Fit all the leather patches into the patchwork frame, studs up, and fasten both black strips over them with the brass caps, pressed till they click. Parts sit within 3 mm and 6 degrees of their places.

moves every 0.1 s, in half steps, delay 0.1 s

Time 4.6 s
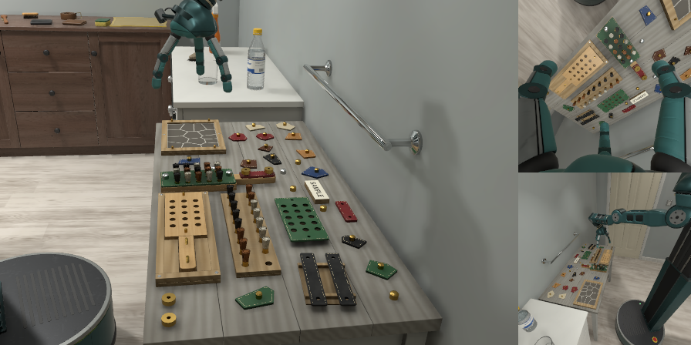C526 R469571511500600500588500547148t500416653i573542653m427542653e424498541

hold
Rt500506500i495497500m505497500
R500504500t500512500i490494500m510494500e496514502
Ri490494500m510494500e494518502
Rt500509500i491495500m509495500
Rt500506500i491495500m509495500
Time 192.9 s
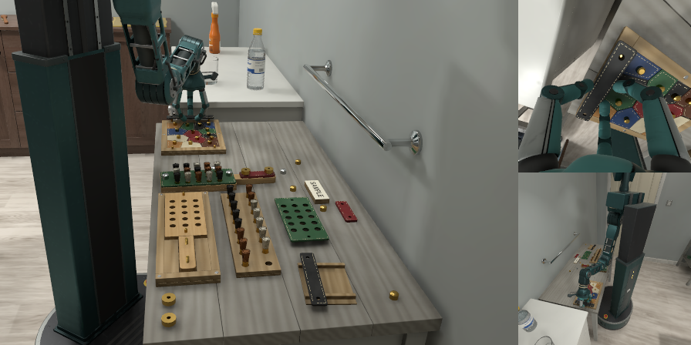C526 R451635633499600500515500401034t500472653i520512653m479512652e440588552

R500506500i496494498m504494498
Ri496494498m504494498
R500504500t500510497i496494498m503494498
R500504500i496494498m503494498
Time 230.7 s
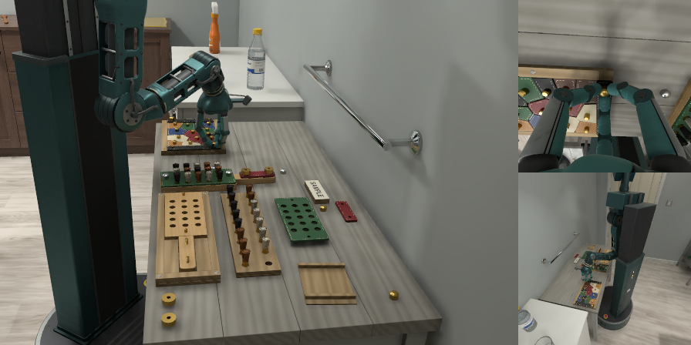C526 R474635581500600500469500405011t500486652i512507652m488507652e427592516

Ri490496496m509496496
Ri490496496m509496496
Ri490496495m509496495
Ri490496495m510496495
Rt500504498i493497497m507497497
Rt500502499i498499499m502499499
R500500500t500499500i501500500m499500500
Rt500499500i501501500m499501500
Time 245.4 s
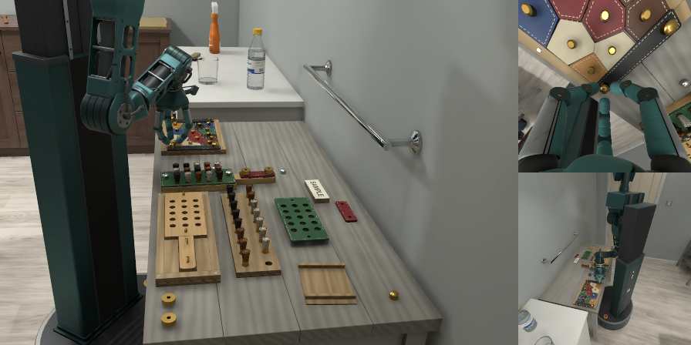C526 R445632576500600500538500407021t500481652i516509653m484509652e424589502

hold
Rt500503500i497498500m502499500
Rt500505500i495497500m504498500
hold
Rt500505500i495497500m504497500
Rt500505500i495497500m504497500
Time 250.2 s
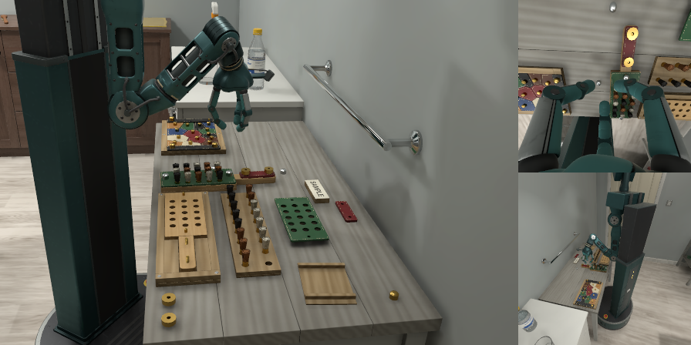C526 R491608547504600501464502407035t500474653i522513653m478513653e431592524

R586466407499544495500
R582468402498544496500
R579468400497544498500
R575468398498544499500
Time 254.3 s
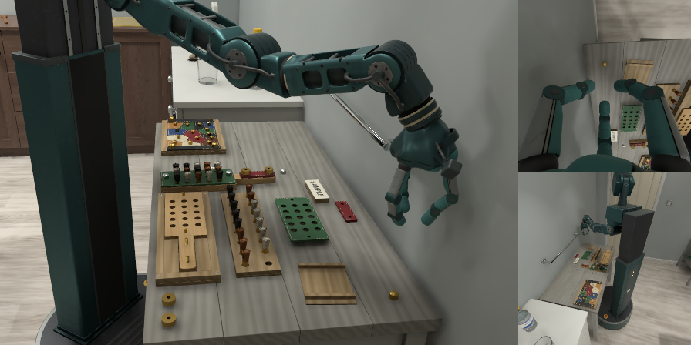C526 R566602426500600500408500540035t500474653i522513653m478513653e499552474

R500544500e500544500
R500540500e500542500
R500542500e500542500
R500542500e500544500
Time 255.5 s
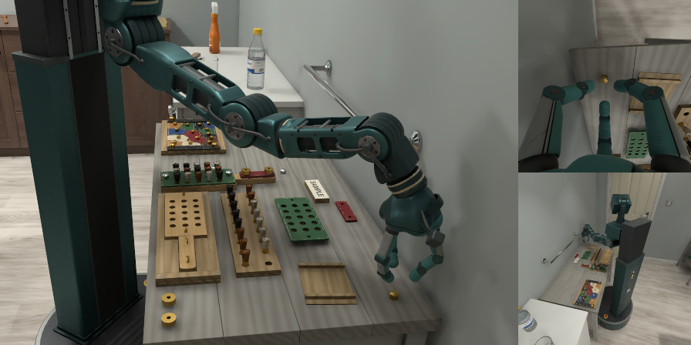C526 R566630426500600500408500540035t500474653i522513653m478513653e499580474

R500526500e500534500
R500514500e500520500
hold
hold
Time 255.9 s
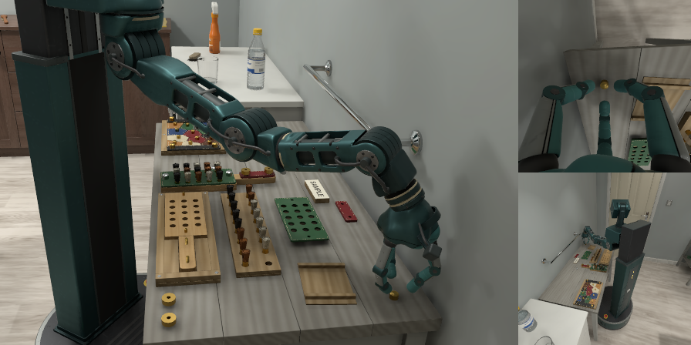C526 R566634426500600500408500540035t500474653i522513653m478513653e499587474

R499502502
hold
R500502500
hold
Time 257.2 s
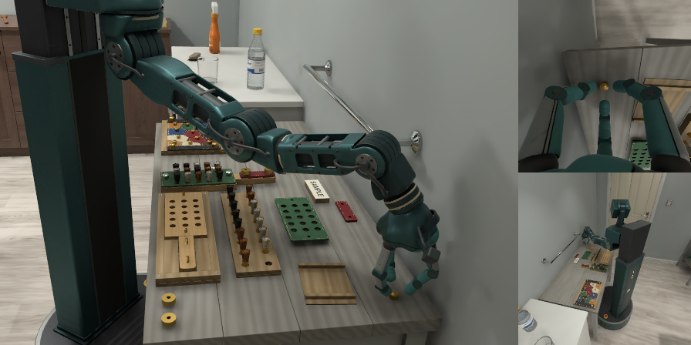C526 R566638426500600500409500540027t500479653i519511653m481511653e498589474

R502518501t500506500i495497500m505497500
R502512501t500506500i495497500
Rt500506500i495497500m505497500
Rt500506500i495497500m505497500
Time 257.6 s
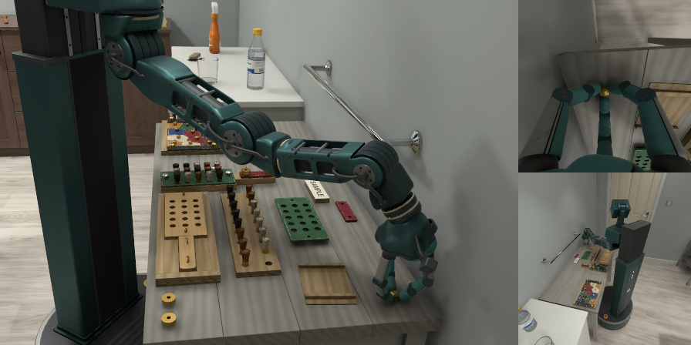C526 R566640426501600500409501541016t500485653i514508653m485509653e498589474

Rt500501499i498499499m501499499
Rt500504498i494497497m505497497
Rt500507495i490494494m509495494
Rt500510495i488493493m512493493
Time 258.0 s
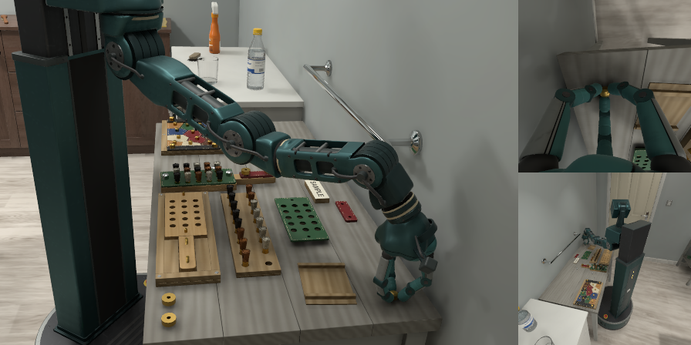C526 R566640426501600500409501541012t500487653i513507653m487508653e498589474

hold
Rm511494494
R499502502t500508496
R499500502i490494495m510495495
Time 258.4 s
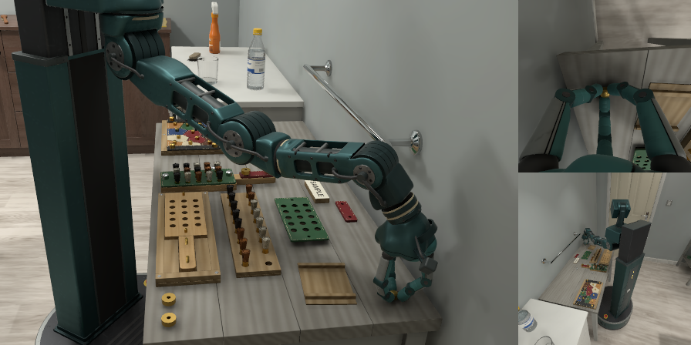C526 R566641426501600500409501541011t500487652i512507652m487507652e498589474

R500498500t500507496i491495495m509495495
R500488500t500507497
R500472500m509495496
R496448502500498500500i491495496
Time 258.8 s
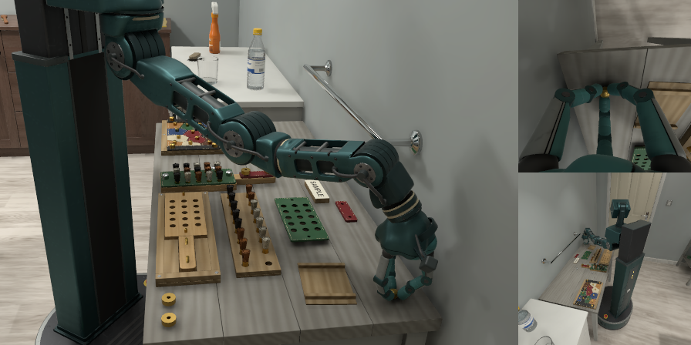C526 R566639427500600500409500541011t500487652i512507652m487507652e498589474

R492428509503494499500t500507497m508495496
R479418523505488496500
R467418536504482493500
R457434549503474490500
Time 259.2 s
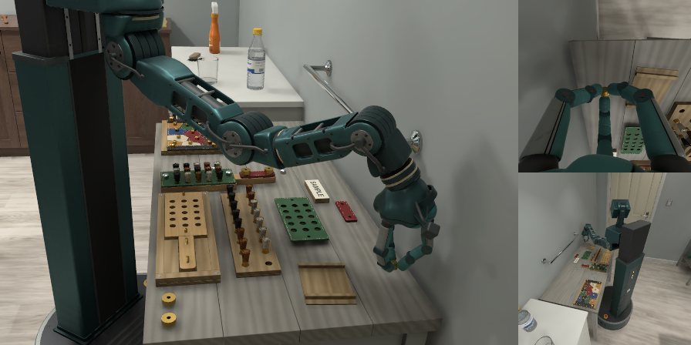C526 R563624430503600502406502535011t500487652i512507653m487508652e498589474

R452448560503470488500
R449454572500468484500
R449452581498464480500
R450450594495460478500
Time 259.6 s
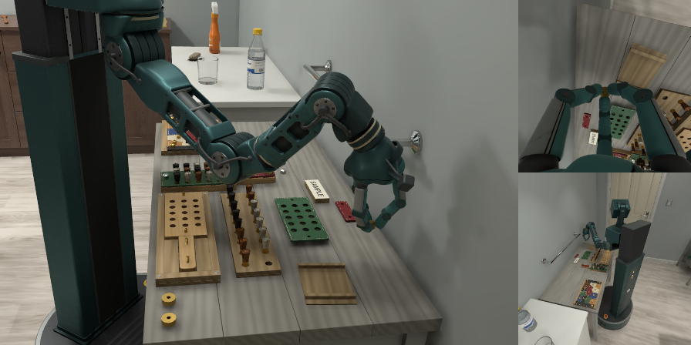C526 R554612443514599503402513514011t500487652i512507653m487508652e493601475

R453448605491460476500
R460448613488460474500
R467450618488460474500
R475454623487460476500
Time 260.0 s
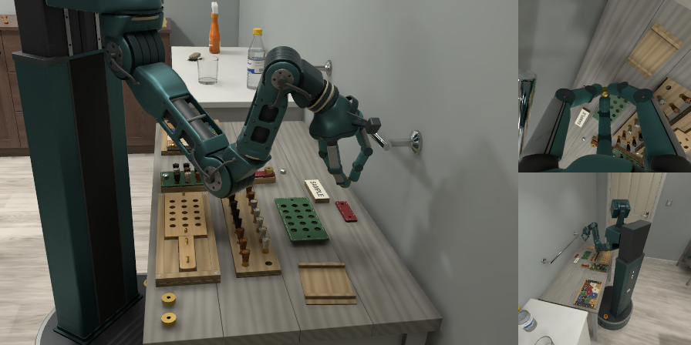C526 R545601465532595500406531484011t500487652i512507653m487508652e489610479

R481458624488462477500
R486464627490462478500
R492468630492462479500
R495476632492464481500
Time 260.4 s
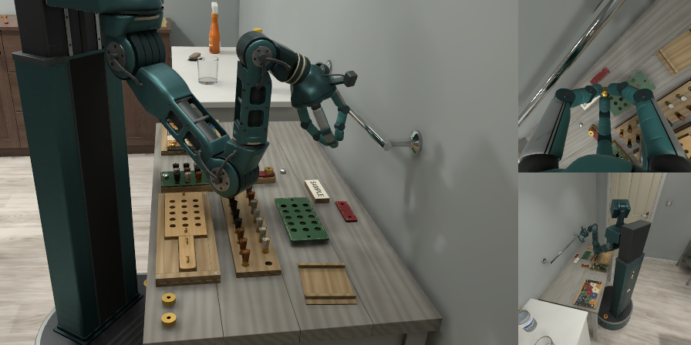C526 R541592491548588502421544456011t500487652i512507653m487508652e491614486

R497480633495464485500
R497486633499464490500
R497492633501464494500
R495500632501464498500
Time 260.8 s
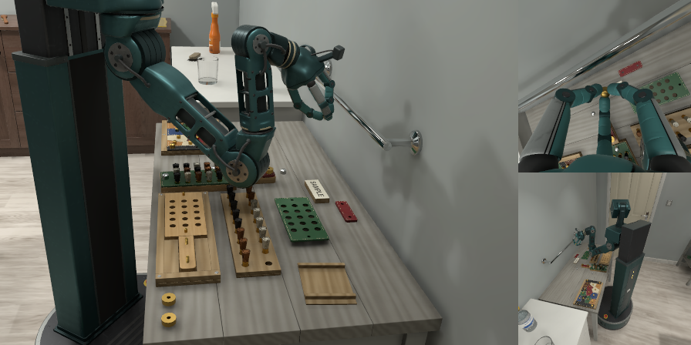C526 R541588519554583512440549437011t500487652i512507653m487508652e497615499

R491504632502464501500
R485510629503464507500
R479516628504466509500
R473522626503466511500
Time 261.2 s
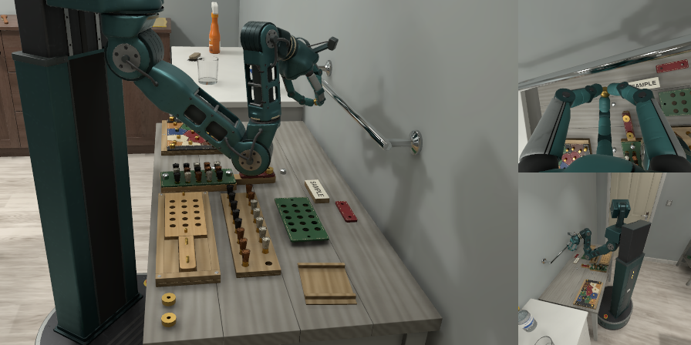C526 R537590551546585528459548422011t500487652i512507653m487508652e501616521

R467524625502468513500
R458528620501470514500
R450530617499470513500
R442534612497472512500
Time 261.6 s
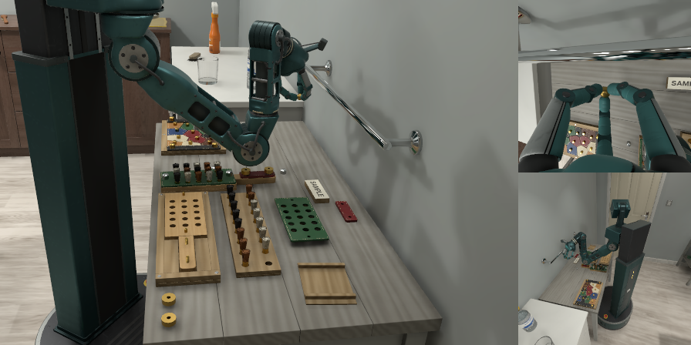C526 R530595574532588535471545415011t500487652i512507653m487508652e499618535

R435536608496474511500
R428536604494474510500
R421536600492476509500
R416536597493478508500
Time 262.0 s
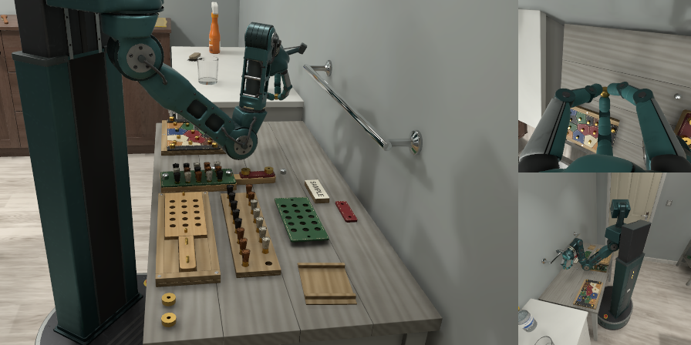C526 R513604600516592536486538408011t500487652i512507653m487508652e488622555

R412536592491480507500
R408536587488482504500
R405536585486482503500
R402540581484482504500
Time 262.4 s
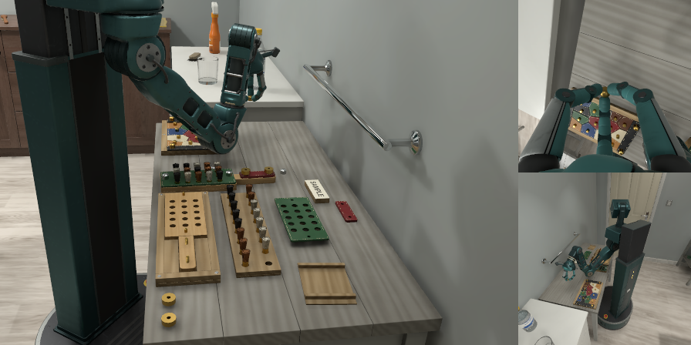C526 R496611616509595530497531405011t500487652i512507653m487508652e477624565

R401544576482484503500
R403550572479486504500
R410556565475488503500
R428558550475490503500
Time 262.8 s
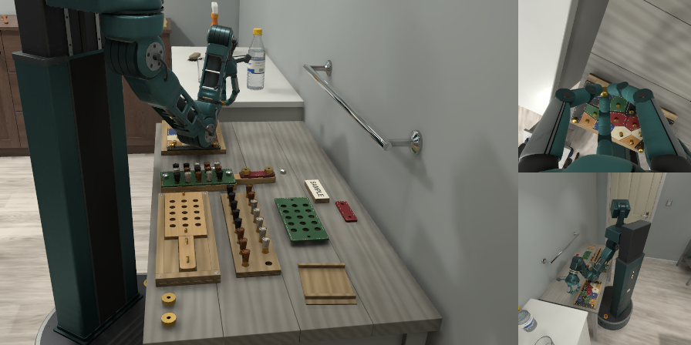C526 R475621632503599516507516401011t500487652i512507653m487508652e462625576

R452558534476494504500
R476546516484498504500
R491532507492498502500
hold
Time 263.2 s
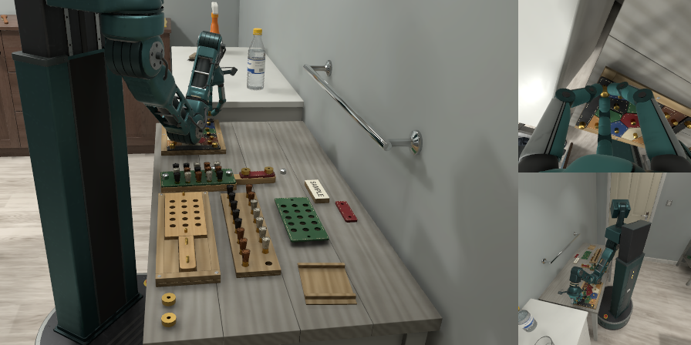C526 R466633638500600500511500401011t500487652i512507653m487508652e453625579

R500504500
hold
R501500498
hold
hold
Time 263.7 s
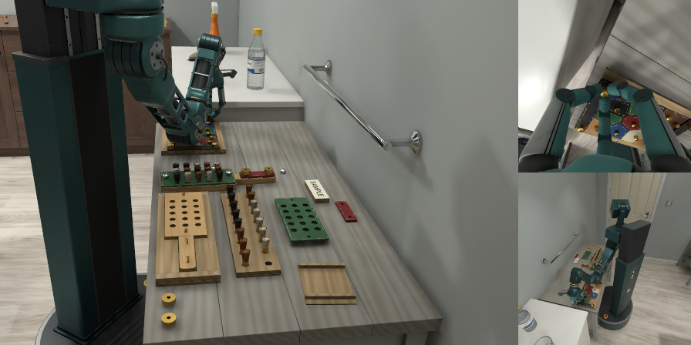C526 R466634638500600500511500401011t500487652i512507653m487508652e453626579

hold
R498502499
R498504499
R498506499
R499508497
R498510496
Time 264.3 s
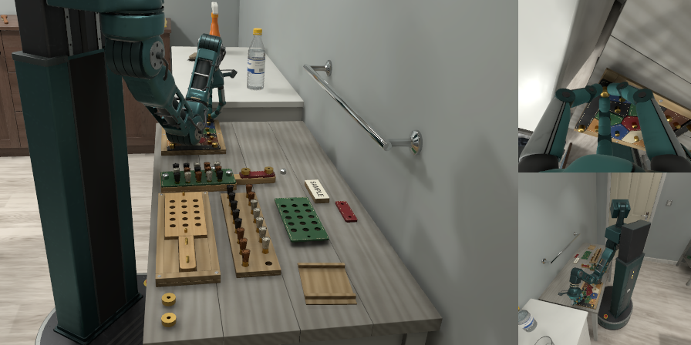C526 R466634638500600501511500401011t500487652i512507653m487508652e453626579

R497512493
R495512492
R496512491
R498496496500500500500
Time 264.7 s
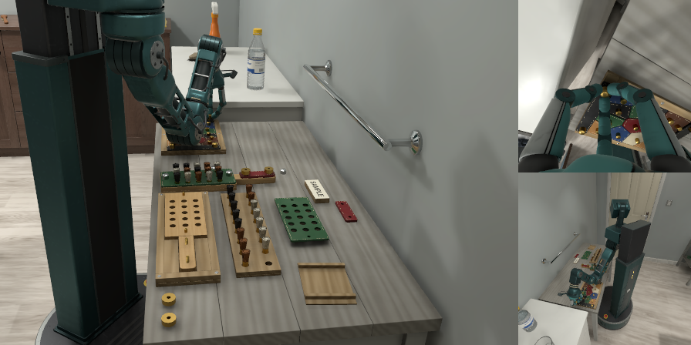C526 R466634639501600501511501401011t500487652i512507653m487508652e453626579

R498498496
hold
R499502497
hold
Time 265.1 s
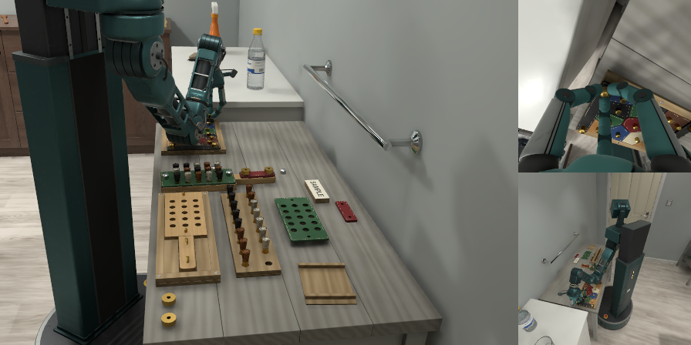C526 R466634639501600501511501401011t500487652i512507653m487508652e453626579

R499500497
R499490497t500506497i491496495e499488497
R499472497e499472497
R498454499e500458500
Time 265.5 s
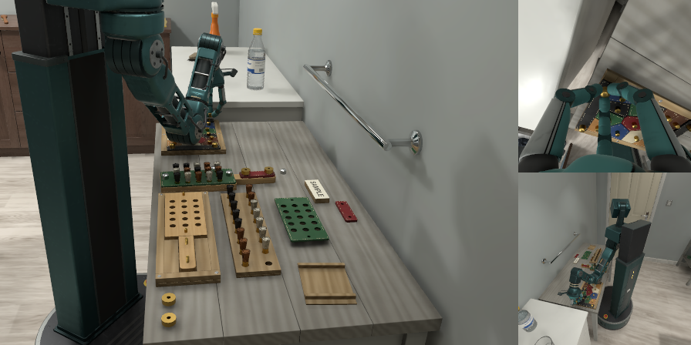C526 R466632639501600501511501401011t500487652i512507652m487508652e453625579

R498446499e502452504
R500450500e501454503
R500456500e500458500
R500460500e500460500
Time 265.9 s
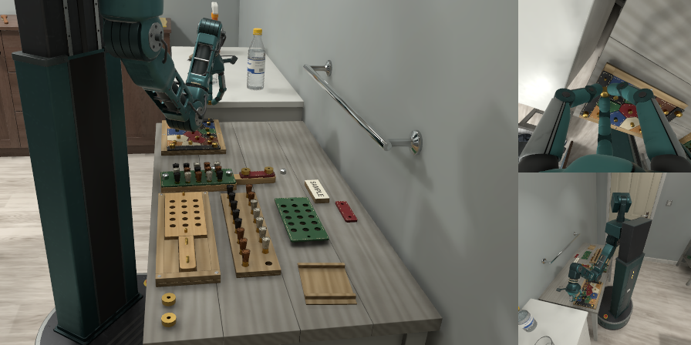C526 R466620638501600501511501401011t500487652i512507652m487508652e453613580

R500464500e499462497
R500476500e498470492
R500492500
hold
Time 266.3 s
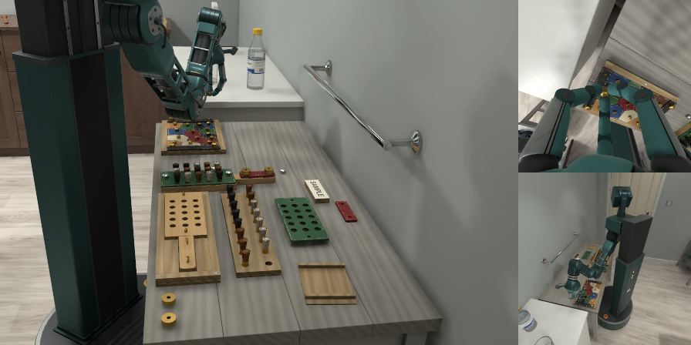C526 R466615639501600501511501401011t500487652i512507652m487508652e453607579

hold
hold
hold
R500514500
R499530497
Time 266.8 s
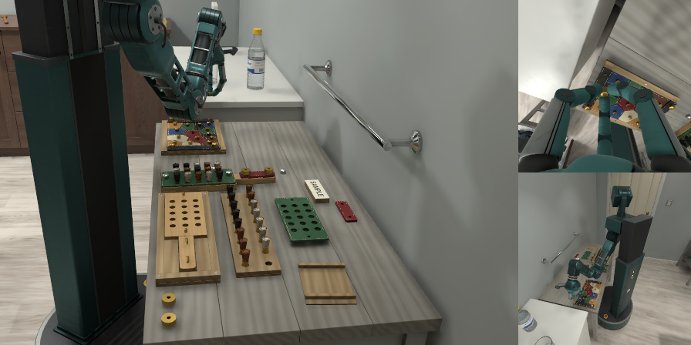C526 R466615639501600501511501401011t500487652i512507652m487508652e453607578

R498548496
R498556496
R498556496
R499548497499500502500
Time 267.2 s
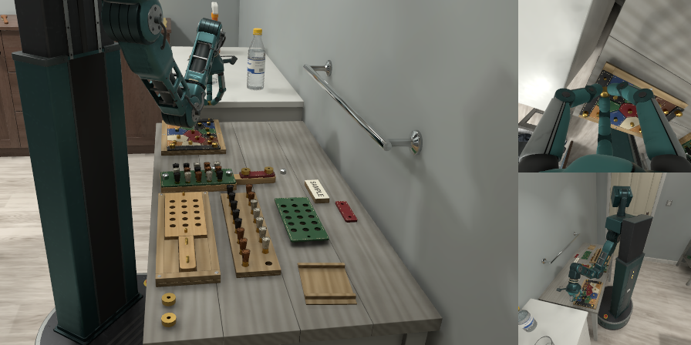C526 R466624638501600501511501401011t500487652i512507652m487508652e451611574

R498536499
R500524500
R498514499i491496496m509494495
R500508500
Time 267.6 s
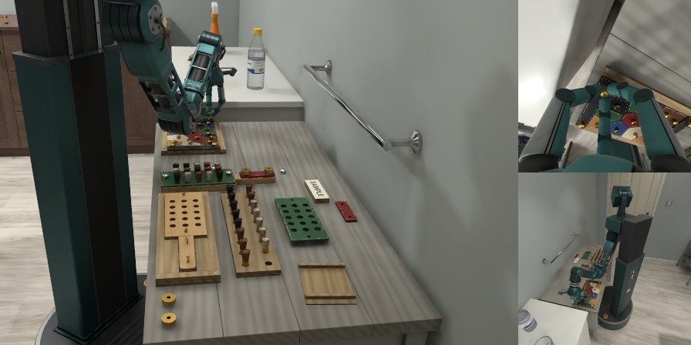C526 R465632638500600500511500401011t500487652i512507652m487508652e450614570

R500502500
hold
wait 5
R500502500
R500506500
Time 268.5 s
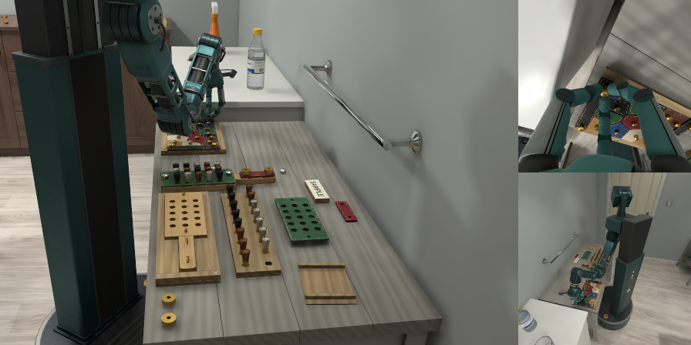C526 R465633638500600500511500401011t500487652i512507653m487507652e450615569

R500508500
R500506500
R500506500
R500506500
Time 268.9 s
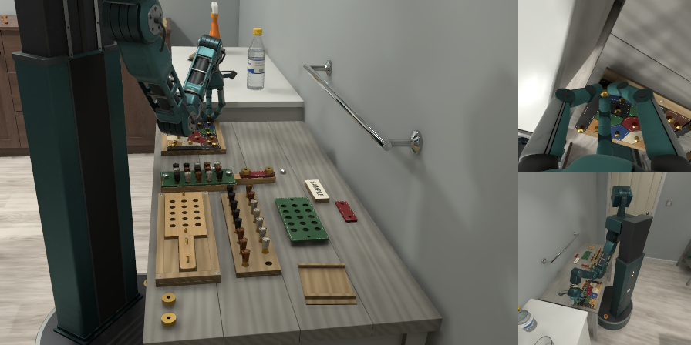C526 R465635638500600501511501401011t500487652i512507653m487507652e450615569

R500506500
R500504500
hold
hold
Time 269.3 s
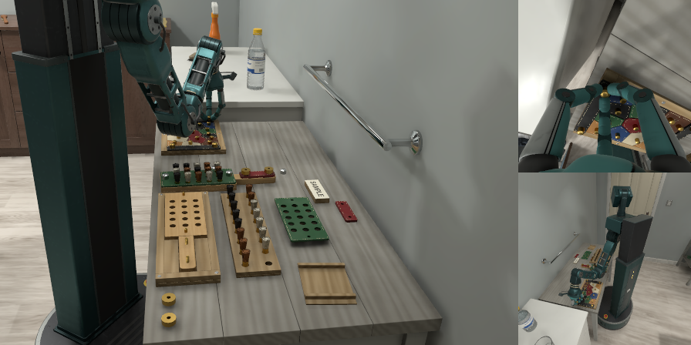C526 R465636638500600501511501401011t500487652i512507653m487507652e450615568

Rt500503499i495498498m504497498
R500500500t500500501i499500500m500500501
R500498500t500499500i501500500m499500500
R500498500t500498500i502501500m499501500
R500494500t500498499m498501499
R498488499t500497499i503501499m498501499
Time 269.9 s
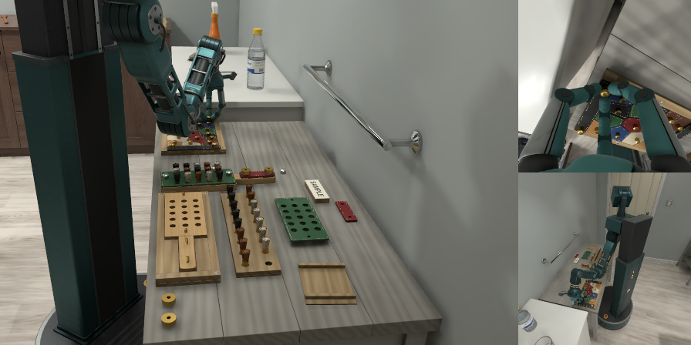C526 R465635638500600500511500401015t500485653i514508653m486508653e450615569

R499484497t500497500i503502500m497502500
R499484497498500499500t500497500m499501500
R500488500
hold
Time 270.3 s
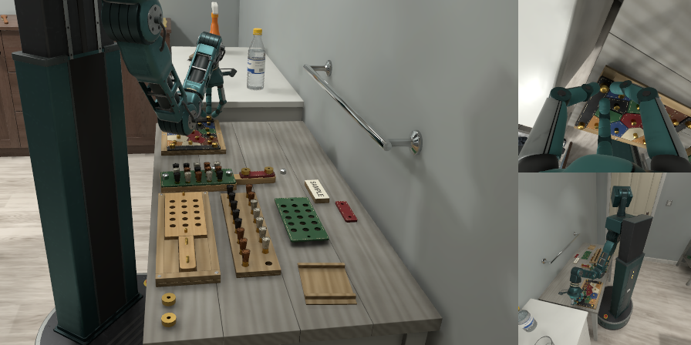C526 R465632637500600500511500401021t500482652i516510653m483510652e450614570

Rt500499500
hold
Rt500503500i497498500m502499500
Rt500505500i495497500m504498500
hold
Rt500505500i495497500m504498500
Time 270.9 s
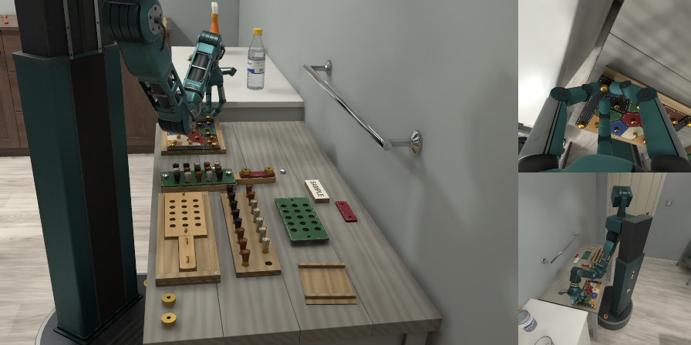C526 R465632638500600500511500401016t500484652i514508653m485508652e450614570

Rt500505500i495497500m504498500
Rt500505500i495497500m504498500
Rt500505500i495497499m504498500
Rt500505500i495497499m504498500
